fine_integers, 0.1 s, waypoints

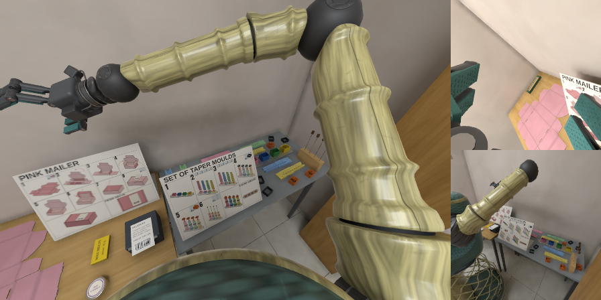R 542 409 532, -2 96 -28, 45 -24 -86, 112. Base. Camera 133 -12 723, 73 -11 -67, -15 -99 0
54168,40911,53217,-18126,-4441,-3034,11191,0,0,0

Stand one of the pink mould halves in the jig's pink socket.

53135,39635,49978,-19224,-5654,-2285,11194,3,0,1
